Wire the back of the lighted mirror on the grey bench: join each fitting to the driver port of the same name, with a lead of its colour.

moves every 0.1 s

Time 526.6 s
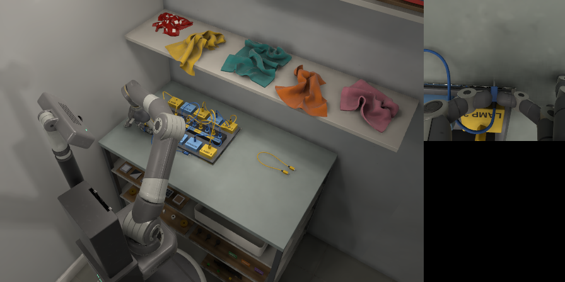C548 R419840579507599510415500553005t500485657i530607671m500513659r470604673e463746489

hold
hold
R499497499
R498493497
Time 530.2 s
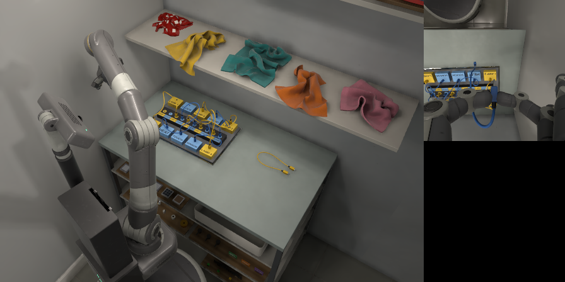C548 R405760557508598516421496561005t500485657i530607671m500513659r470604673e443726464

hold
hold
hold
hold
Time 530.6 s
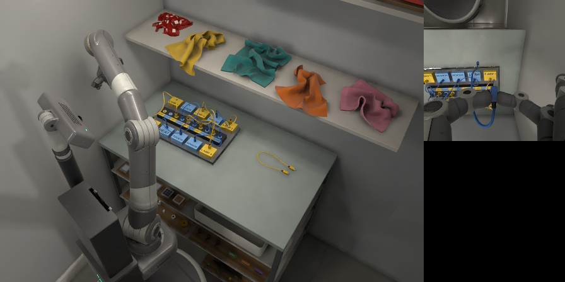C548 R405760557508598516421496561005t500485657i530607671m500513659r470604673e443726464

hold
hold
hold
hold
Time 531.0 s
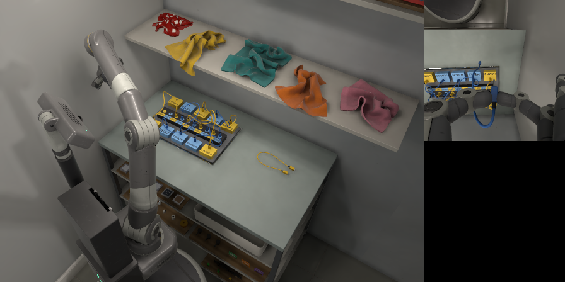C548 R405760557508598516421496561005t500485657i530607671m500513659r470604673e443726464

hold
hold
hold
hold
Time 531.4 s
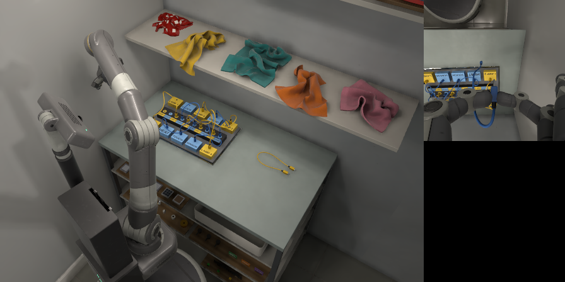C548 R405760557508598516421496561005t500485657i530607671m500513659r470604673e443726464

hold
hold
hold
hold
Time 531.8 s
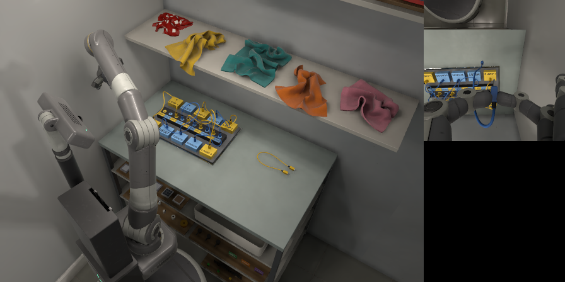C548 R405760557508598516421496561005t500485657i530607671m500513659r470604673e443726464

hold
hold
hold
hold
